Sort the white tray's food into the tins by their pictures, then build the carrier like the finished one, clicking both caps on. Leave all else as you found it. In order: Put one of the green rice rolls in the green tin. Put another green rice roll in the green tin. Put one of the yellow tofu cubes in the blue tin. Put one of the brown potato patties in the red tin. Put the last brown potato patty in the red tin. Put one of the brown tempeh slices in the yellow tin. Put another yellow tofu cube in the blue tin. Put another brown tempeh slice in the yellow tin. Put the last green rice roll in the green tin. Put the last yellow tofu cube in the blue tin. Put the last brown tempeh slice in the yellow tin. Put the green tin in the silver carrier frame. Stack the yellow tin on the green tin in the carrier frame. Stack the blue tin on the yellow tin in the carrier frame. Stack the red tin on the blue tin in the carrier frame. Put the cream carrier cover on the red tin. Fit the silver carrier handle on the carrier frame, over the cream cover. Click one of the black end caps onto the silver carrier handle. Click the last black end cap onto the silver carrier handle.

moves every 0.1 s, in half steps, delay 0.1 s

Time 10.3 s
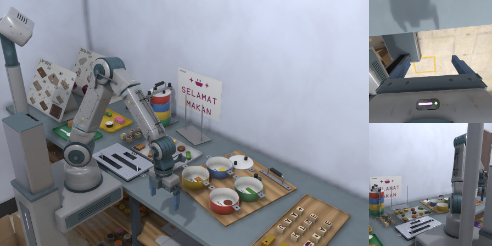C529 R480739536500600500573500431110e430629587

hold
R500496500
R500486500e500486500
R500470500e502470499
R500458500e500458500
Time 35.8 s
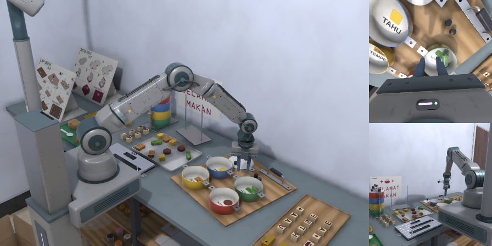C529 R561750603500600500599500483028e492636595

R422498583500492500500
R422500583500490500500
R422500583501490502500
R422500583501492502500
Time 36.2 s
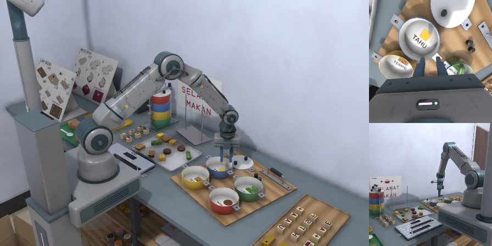C529 R544749621501600500600499490028e483629604

R422500583500492500500
R422502583500490500500e450490550
R422504583500490500500e452494549
R424508582500492500500e457500544
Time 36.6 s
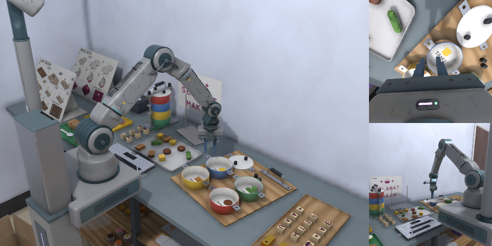C529 R527749639500600500600500497028e473626614

R424514579500492500500e460506543
R430528572498492501500e466516545
R439538564501494502500e476524544
R459542544e489528534
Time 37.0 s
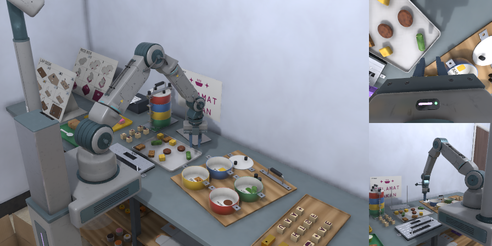C529 R511753656500600500600500503028e464627624

R478540524500498500500e499526522
R493524508e503516512
R499508503
hold
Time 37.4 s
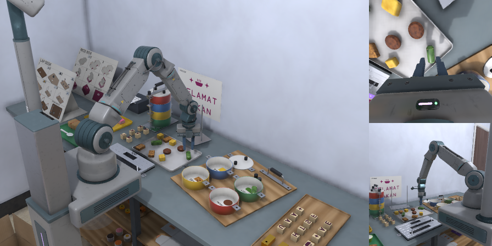C529 R505761663500600500600500505028e462632629

hold
hold
hold
hold
R500522500500500500506
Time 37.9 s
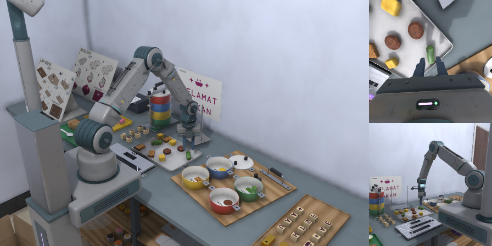C529 R505761663500600500600500505028e463632629

R500542500
R501552502
R502546499
R502526499
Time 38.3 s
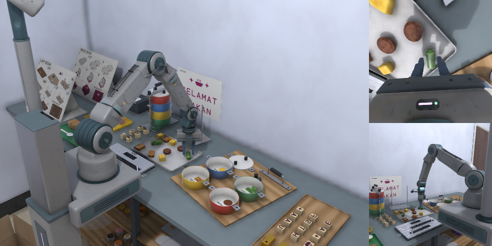C529 R505771663500600500600500505034e466639632

R500508500
hold
hold
R500500500500500500492
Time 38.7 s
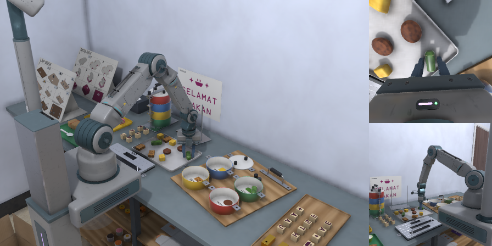C529 R505772663500600500600500505034e466640632

hold
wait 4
R500498500500500500497
hold
hold
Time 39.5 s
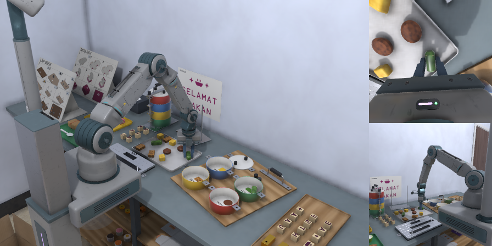C529 R505772663500600500600500505025e466640632

hold
hold
hold
R500476500
R501448497
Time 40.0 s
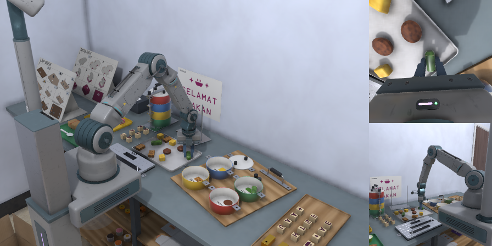C529 R505771663500600500600500505023e466640632

R510426489500508500500
R518422478500520500500
R529436469500528500500
R535454462500534500500
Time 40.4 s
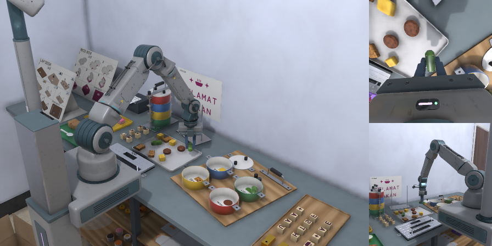C529 R508756660500600500600500495023e463630627

R539470455500536500500
R538478454501536502500
R542484452500536500500
R542488454500536500500e511500490
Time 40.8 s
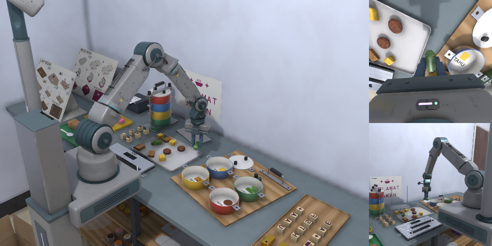C529 R516749650500600500595500469023e464625622

R544492453500538500500
R543494451500538500500
R543496449500536500500
R542498452500536500500
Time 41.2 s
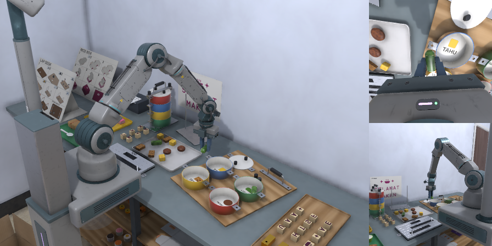C529 R525748639500600500583500444023e467625619

R542500454500536500500
R543500451500536500500
R542500452500536500500
R543500451500536500500
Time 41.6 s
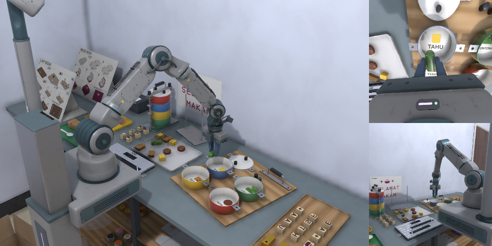C529 R534748629500600500564500423023e472627616

R542500454500536500500
R543500449500538500500
R543500451500538500500
R543500451500536500500
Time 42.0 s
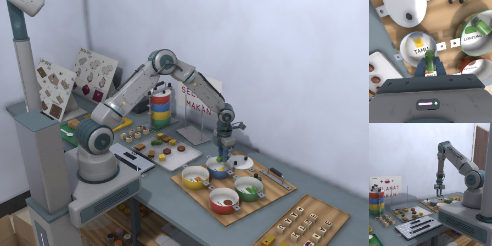C529 R544748618500600500540500408023e477630613

R542500454500536500500e522522494
R542502452500536500500
R542504452500536500500
R543506451500536500500
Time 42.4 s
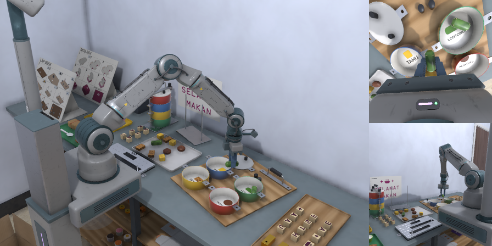C529 R553748608500600500514500401023e483635611

R545510450499534498500
R543516451499530498500
R534524460500518500500
R524526471500508500500
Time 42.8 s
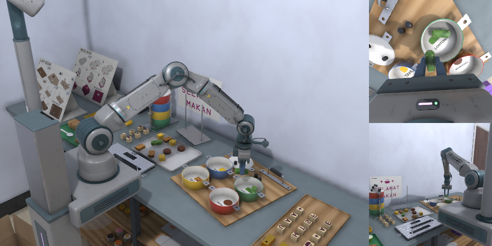C529 R562751598500600500490500401023e489641607

R511518486
hold
R500500500500500500500
hold
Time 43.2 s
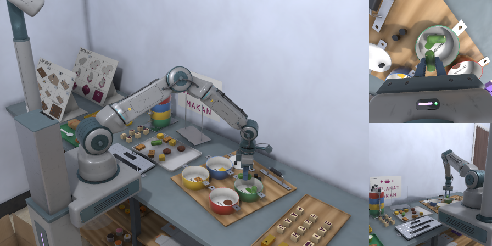C529 R564754595500600500488500401023e493645605

hold
R500498500
hold
hold
hold
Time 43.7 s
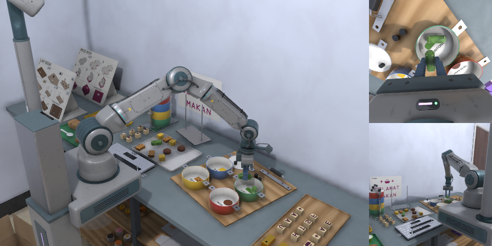C529 R565754595500600500488500401023e493645605

R500516500
R499534498
R499550498
R500556500
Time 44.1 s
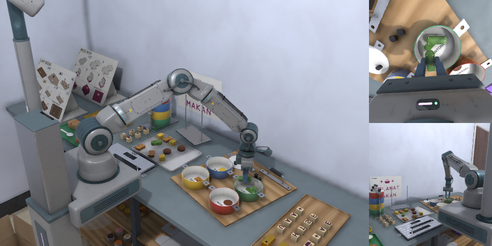C529 R565759595500600500488500401023e494647605

R501550502
R500536500
R499518498
hold
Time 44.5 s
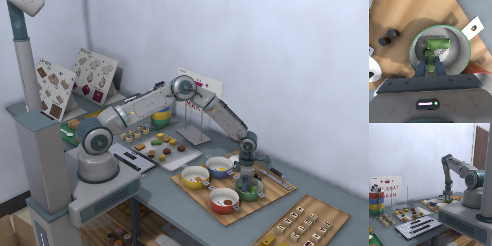C529 R565769595500600500488500401023e497654605

hold
hold
R500500500
R500500500500500500505
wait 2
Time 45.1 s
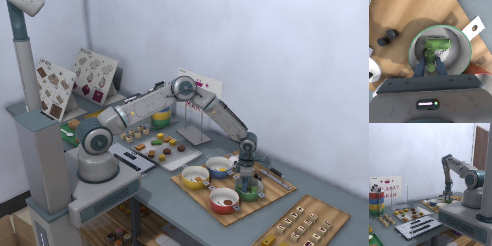C529 R565769595500600500488500401028e497654604

hold
R500486500
R500460500
R494436505e477458508
R481420511e465442514
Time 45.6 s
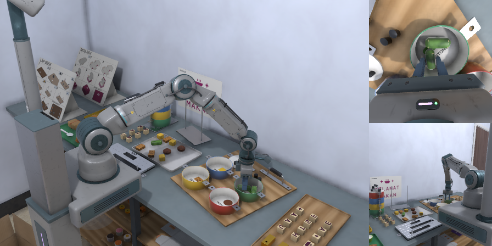C529 R565765595500600500488500401028e496652604

R460426528500498500500e455434521
R433450545500494500500e446434530
R414474558500490500500e439442535
R410488562500490500500
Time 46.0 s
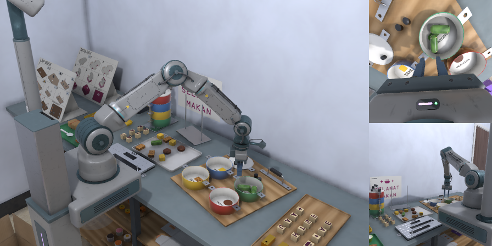C529 R556751600500600500490500401028e486638609

R408496563500490500500
R408498563498490501500
R406500564499488503500
R406500564501488502500
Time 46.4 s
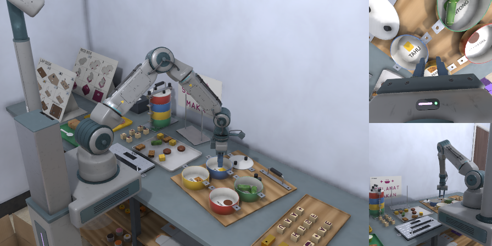C529 R536749614501600500498500400028e473628616

R407500561500490500500
R408500563500490500500
R406500564500488500500e438480529
R408500563501488502500e438484527
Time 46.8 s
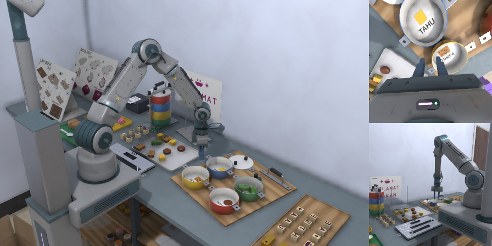C529 R516749628501600500506500400028e460622621

R408502563501490502500
R407504561500490500500
R407506561500488500500
R408512563498488501500
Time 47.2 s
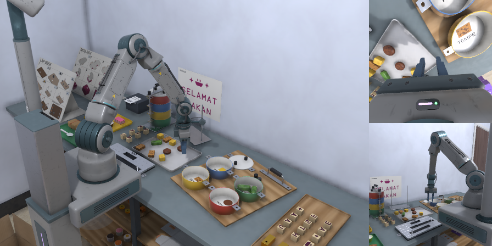C529 R496749641500600500514500401028e447619626

R413524560500490500500
R422536554501492502500
R441542539
R466544522500498500500
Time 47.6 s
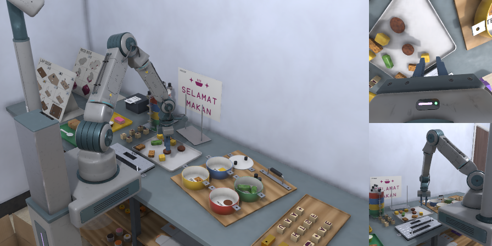C529 R477754654500600500522500402028e436620632

R485532511
R495514504
R500502500
hold
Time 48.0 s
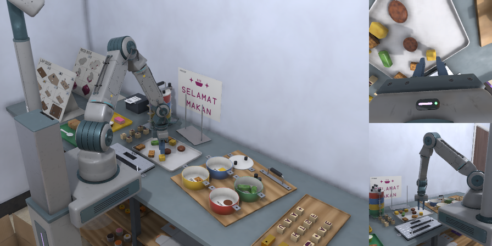C529 R472761657500600500523500403028e436625636

hold
hold
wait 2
R501522497500498500512
R503544496
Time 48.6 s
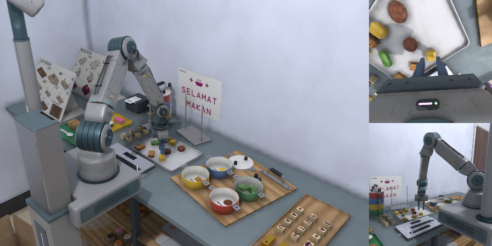C529 R472761657500600500523500403028e436624636

R503550496
R499544498
R499526498
hold
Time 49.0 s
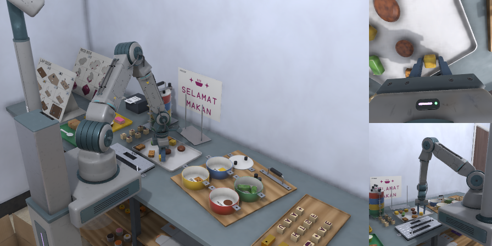C529 R472771656500600500524500403040e442631639

hold
R500500500
R500500500500500500491
hold
hold
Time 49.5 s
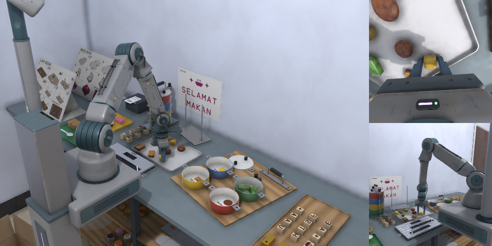C529 R472772657500600500524500403033e442632639

hold
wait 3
R500500500500500500497
hold
hold
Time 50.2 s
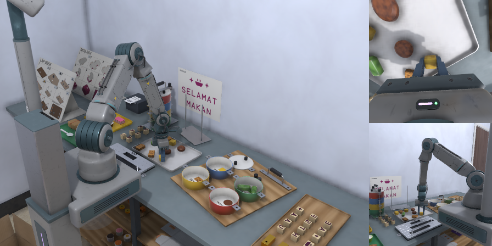C529 R472772656500600500524500403030e442632639

hold
hold
R500474500
R504444498
R516420492
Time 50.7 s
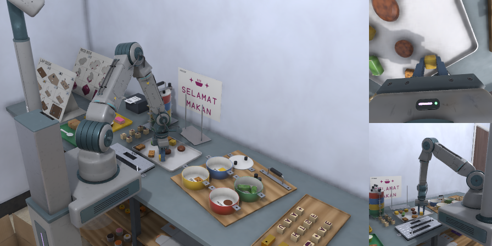C529 R472770657500600500524500403029e441630639

R534414484e477448464
R562428471e501462464
R583448459e529478469
R598466454e547492474
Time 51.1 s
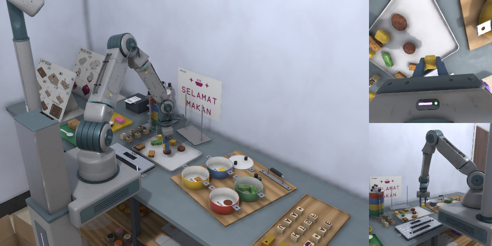C529 R480753653500600500524500403029e438620631

R601480453e558502477
R602492450e562512482
R603498452
R603502452
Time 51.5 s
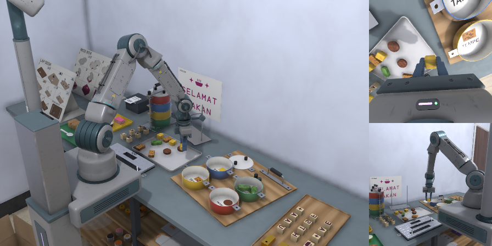C529 R501748643500600500524500403029e449620626

R601506451500498500500
R595510453
R587516459
R563524470
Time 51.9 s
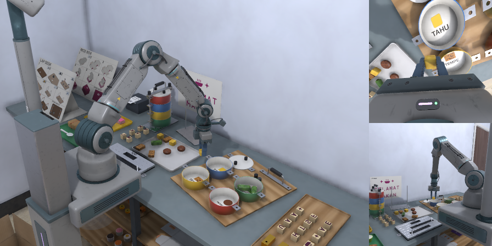C529 R523749632500600500525500403029e464626622

R540528481
R518518492
hold
hold
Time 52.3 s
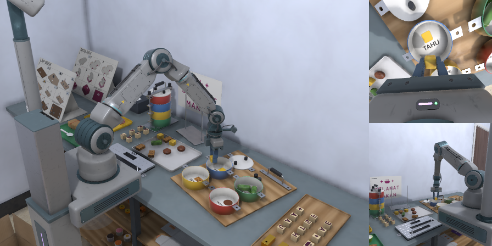C529 R533754628500600500525500403029e472632620

hold
hold
hold
hold
R501516497
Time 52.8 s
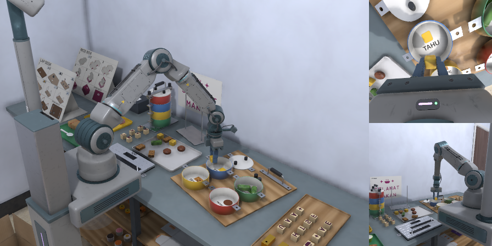C529 R533754628500600500525500403029e472632620

R501534497
R501550497
R500556500
R500550500e515534513
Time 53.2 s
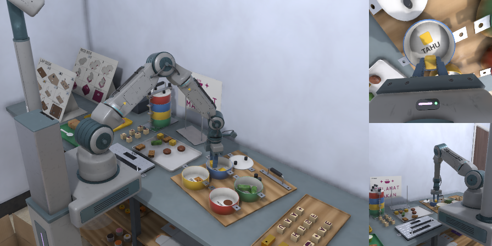C529 R533762627500600500525500403029e475635621

R500536500e510526511
R500518500e504512505
Re502504499
hold
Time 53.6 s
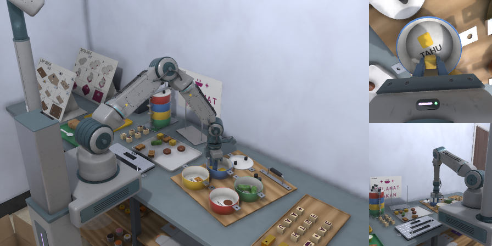C529 R533769628500600500525500403029e478641623

hold
hold
hold
R500500500500500500505
hold
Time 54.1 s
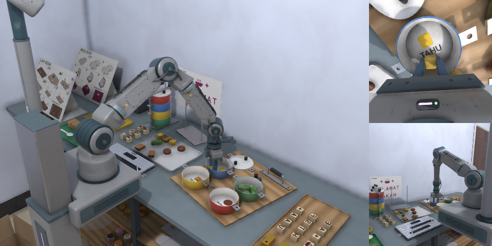C529 R533769627500600500525500403032e478641623

hold
hold
R500484500
R500460500
R494436507
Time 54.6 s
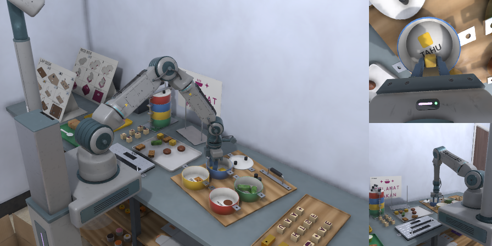C529 R533766627500600500525500403034e477640622

R484420518
R470428540
R451452569
R439476586
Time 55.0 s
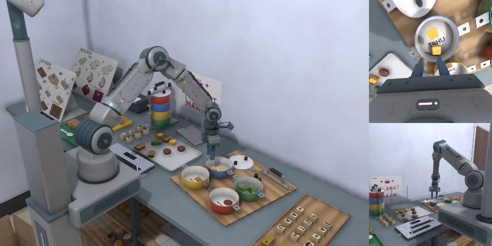C529 R529751634500600500525500403034e469630622

R433490593500498500500
R435498592
R435502592500498500500e445510543
R435506592
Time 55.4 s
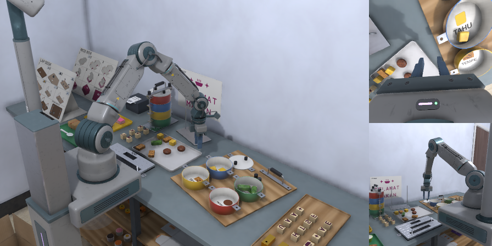C529 R514749654500600500526500403034e457628630

R433512593500498500500
R439522586
R445536576500498500500
R459544559
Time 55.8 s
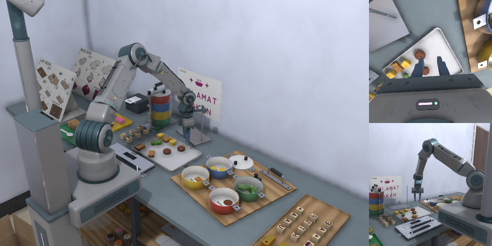C529 R499754675500600499527499404034e445635641

R476546533
R491536513
hold
R500502500
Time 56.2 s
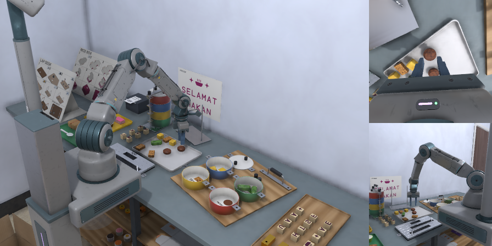C529 R496761679500600499527499404034e444640644

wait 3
R500500500
hold
hold
R500522500501500502518
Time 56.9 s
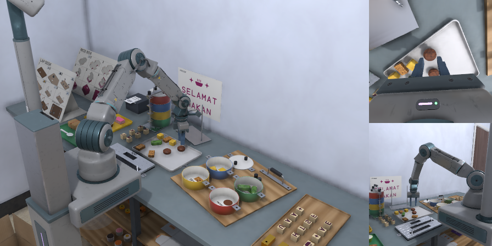C529 R496761679500600500527500404034e444640644

R500542500501498502500
R501550502
R500544500
R500526500
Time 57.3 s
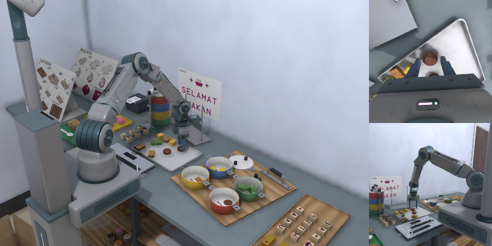C529 R496771680499600500528500404052e447647646

R500508500
hold
hold
R500500500500500500492
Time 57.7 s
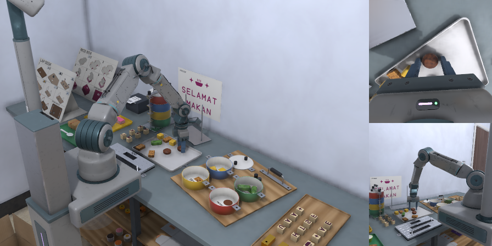C529 R496772680500600500528500404052e448647647

hold
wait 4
R500500500500500500497
hold
hold
